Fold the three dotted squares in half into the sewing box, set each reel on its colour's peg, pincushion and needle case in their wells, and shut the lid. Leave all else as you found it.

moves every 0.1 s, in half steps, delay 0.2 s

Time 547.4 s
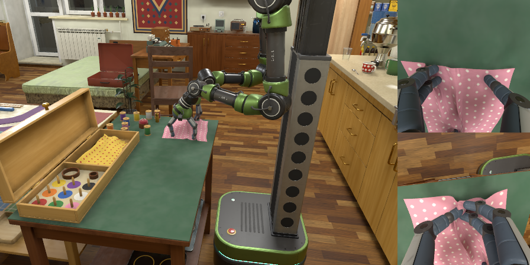C524 R492646614501600499599499483000t500490641i512508642m488498645e590589641 L482644566500600500401500516084t500549646i512447647m488450647e573589518

hold
hold
Lt500498500i500503500m500502500
Lt500493500i500505500m500505500
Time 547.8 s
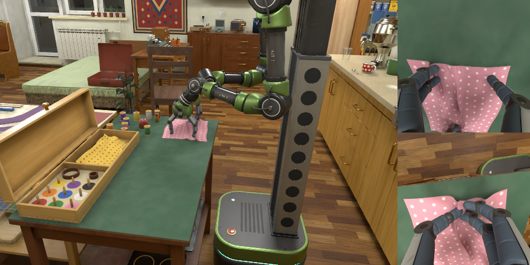C524 R492646614501600499599499483000t500490641i512508642m488498645e590589641 L482642566500600500401500516087t500553646i512448647m488449647e573589518

Lt500498500i500502500m500502500
Lt500491500i500507500m500507500
Lt500499500i500503500m500502500
Lt500494500i500504500m500504500
Lt500499500i500502500m500502500
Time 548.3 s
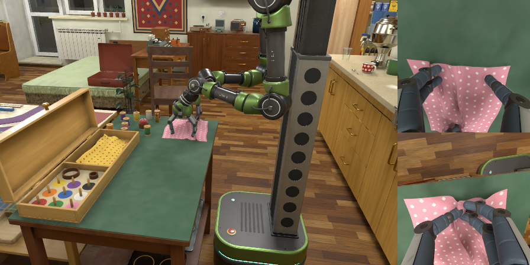C524 R492646614501600499599499483000t500490641i512508642m488498645e590589641 L482642566500600500401500516074t500546646i512454647m488454647e573589518

Lt500494500i500504500m500504500
L504500499t500486498i500511499m500511499
Lt500499500i500500499m500501500
Lt500490498i500508499m500509499
Lt500504500i500500501m500499500
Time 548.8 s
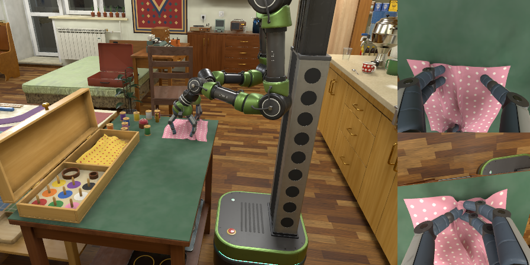C524 R492646614501600499599499483000t500490641i512508642m488498645e590589641 L483642566500600500401500516058t500536645i512461646m488461646e573589518

L502498500t500503500i500501500
Lm500498500
hold
hold
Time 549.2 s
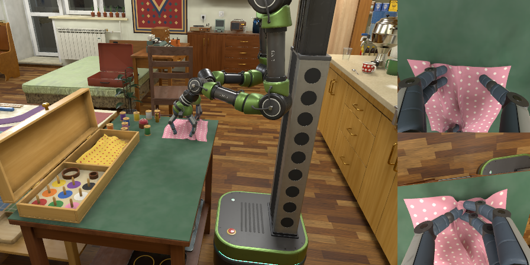C524 R492646614501600499599499483000t500490641i512508642m488498645e590589641 L483642566500600500401500516062t500540645i512461646m488461646e573589518

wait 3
L500500500
hold
hold
L513500506500498500500t500497500i500502500m500502500
L524502511t500491499i500507499m500507499
L532504516500496500500t500497500i500502500m500502500
L530504514t500487498i500511499m500511499
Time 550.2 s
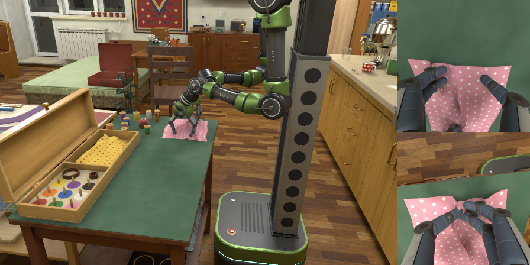C524 R492646614501600499599499483000t500490641i512508642m488498645e590589641 L484642567500600500401500515057t500537645i512463646m488463646e574589517

L524510511t500502501i500500501m500499501
L515514506
L506518503i500496501
L502518500
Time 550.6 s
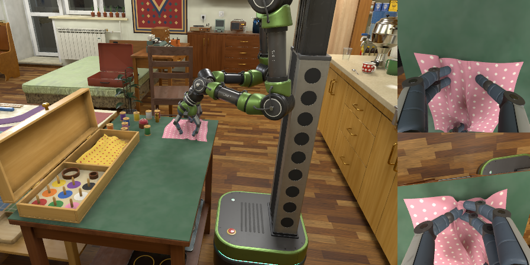C524 R492646614501600499599499483000t500490641i512508642m488498645e590589641 L488644569500600500401500514050t500534645i512467647m488467646e575588515

L502514500
hold
hold
Lt500495500i500504500m500504500
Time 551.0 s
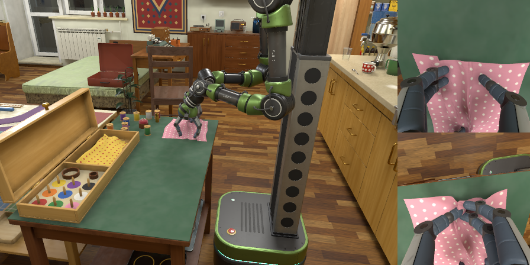C524 R492646614500600499599499483000t500490641i512508642m488498645e590589641 L488645569500600500401500514053t500535646i512465647m488465647e575588515

Li500505500m500505500
hold
Lt500495500m500505500
Lt500494500i500505500m500505500
Li500501500m500505500
Lt500500499m500505500
Li500501500m500505500
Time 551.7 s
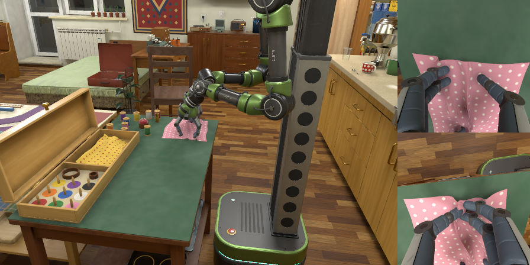C524 R492646614500600499599499483000t500490641i512508642m488498645e590589641 L488645569500600500401500514048t500533646i512465647m488470647e575588515

Li500501500m500505500
Lm500505500
Li500499500m500505500
Li500500501m500501500
Lt500488498i500509499m500509498
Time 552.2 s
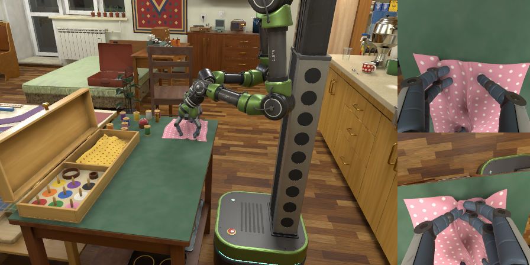C524 R492646614500600499599499483000t500490641i512508642m488498645e590589641 L489645569501600500401501514047t500534645i512466646m488473647e575588515

Lt500475493i500519496m500519494
Lt500467487i500527492m500526490
Lt500474489i500528492m500522492
Lt500483493i500520494m500517495
Lt500517510i500493506m500487507
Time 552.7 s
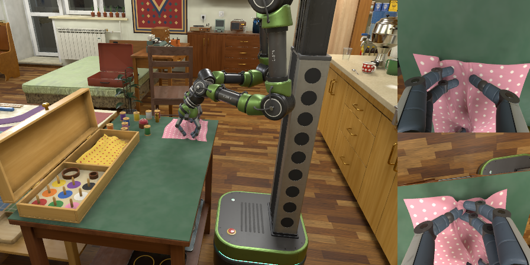C524 R492646614501600499599499483000t500490641i512508642m488498645e590589641 L489646569500600500401501514001t500507637i512485642m488493640e575589515

Lt500512509i500491506m500491506
Lt500499502i500502501m500502500
Lt500479490i500514495m500516494
Lt500475486i500519492m500520491
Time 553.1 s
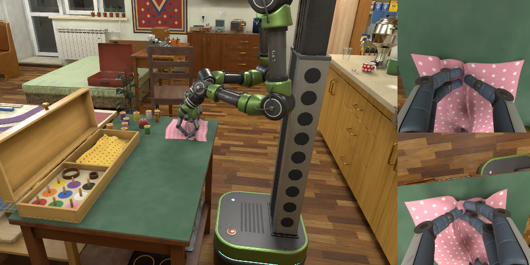C524 R492646614501600499599499483000t500490641i512508642m488498645e590589641 L488646569500600500401500514009t500514643i512487644m488489644e575588515

Li500516493m500516493
Lt500482490m500516493
Li500514494
Lm500516492
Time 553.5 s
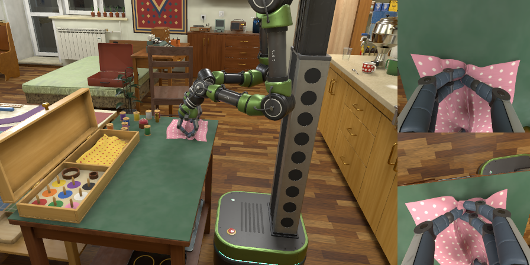C524 R492646614501600499599499483000t500490641i512508642m488498645e590589641 L489646569500600500401500514000t500505640i512494643m488495643e575588515

Lt500481489i500515493m500517492
hold
hold
Li500516492m500518491
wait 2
R502492500 L500494500
R502486500 L500486500
R502476500 L498476500
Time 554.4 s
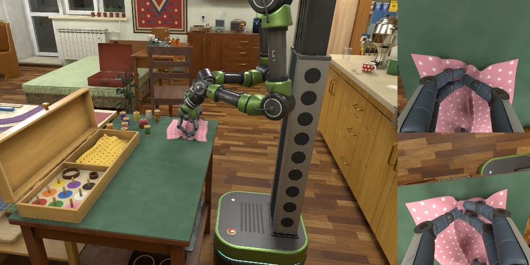C524 R492646614501600499599499483000t500490641i512508642m488498645e590589641 L489646569500600500401500514000t500504640i512494643m488495644e575588515

R502472500 L500470500t500480488
R504468499 L500466500
R502464500 L498462500
R500460500 L494458501
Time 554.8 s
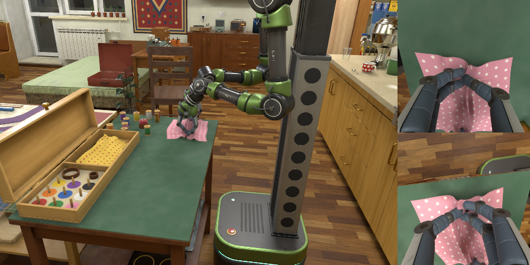C524 R492642614500600499599499483000t500490641i512508642m488498645e591589641 L488642569500600500401500514000t500504640i512494643m488495644e575588515

R496454501 L492454501
R490446501 L486448502
R486440502500498500500 L482440502
R480436503 L476436503
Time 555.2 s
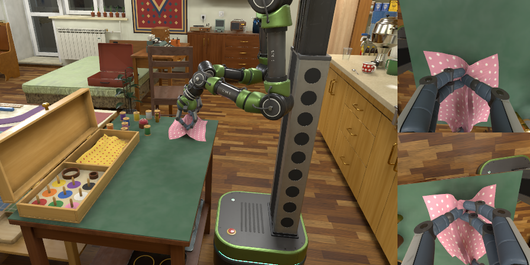C524 R492634614500600499599499483000t500490641i512508642m488498645e590589641 L487634570500600500401500514000t500504641i512494643m488495644e573589516

R478436503500496500500 L474434503
R478438503 L474438503
R478440503 L476442503
R482450502 L480450503
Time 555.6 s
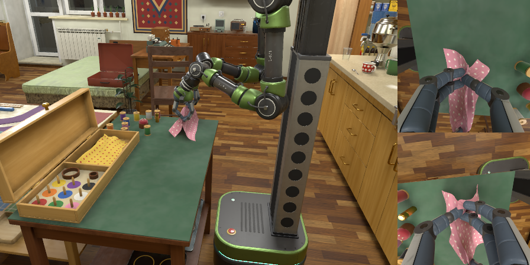C524 R488623615500600499599500485000t500490641i512508642m488498645e585590639 L482623570500600500401500514000t500504641i512494643m488495644e568590520

R486460502500498500500 L484460502
R494476501 L492476501
L498488500
hold
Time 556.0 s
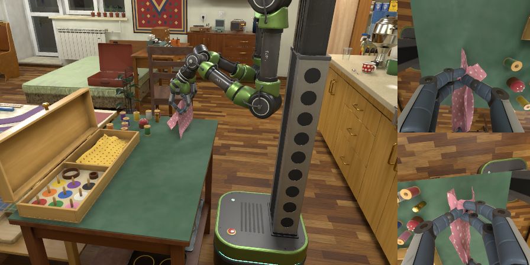C524 R485617615500600499599499486000t500490641i512508642m488498645e581590637 L479617571500600500401500514000t500504641i512494643m488495644e565590523

L502498500
hold
hold
hold
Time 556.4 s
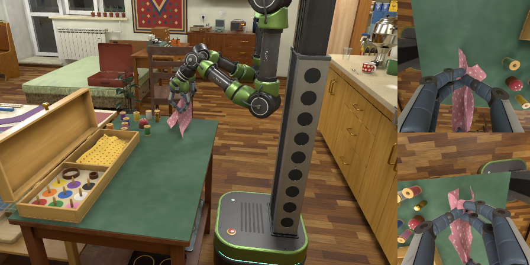C524 R485616615500600499599499486000t500490641i512508642m488498645e580590637 L479616571500600500401500514000t500504641i512494643m488495644e564590523

hold
hold
hold
hold
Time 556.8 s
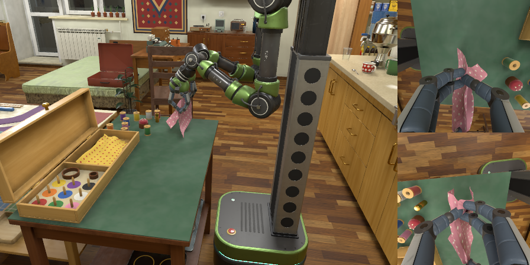C524 R485616615500600499599499486000t500490641i512508642m488498645e580590637 L479616571500600500401500514000t500504641i512494643m488495644e564590523

B500503500
B500511500
B500523500
B500535500
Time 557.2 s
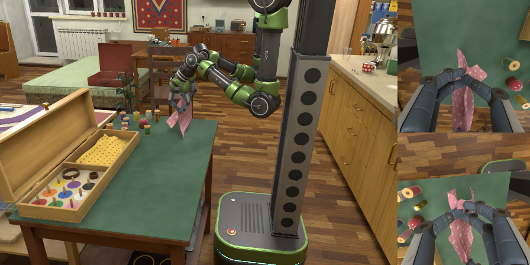C524 R485616614500600499599499486000t500490641i512507642m488498645e580590635 L479616570500600500401500514000t500504641i512494643m488495644e564590522

B500545500
B500554500
B500561500
B500565499
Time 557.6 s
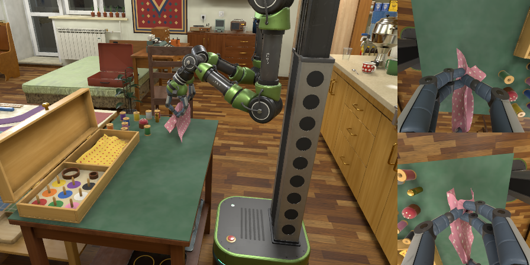C524 R483616599500600499599499486000t500490641i512507642m488498645e578590624 L477616555500600500401500514000t500504641i512494643m488495644e562590510

B500568499
B500569500
B500567500
B500563500
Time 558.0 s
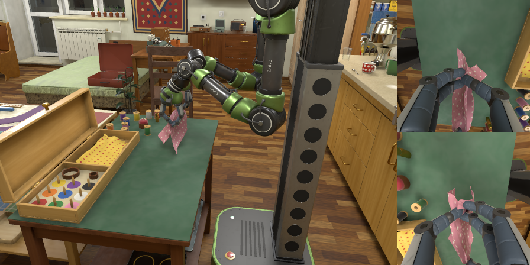C524 R479616569500600499599499486000t500490641i512507642m488498645e574590590 L473616524500600500401500514000t500504641i512494643m488495644e558590477

B500558499
B500550500
B500541500
B500530500
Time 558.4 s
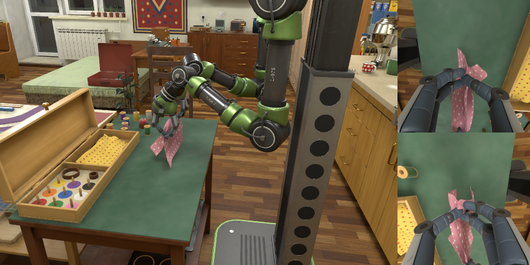C524 R476616544501600500599499486000t500490641i512507642m488498645e571590566 L470616499500600500401500514000t500504641i512494643m488495644e555590452

B500519500
hold
hold
hold
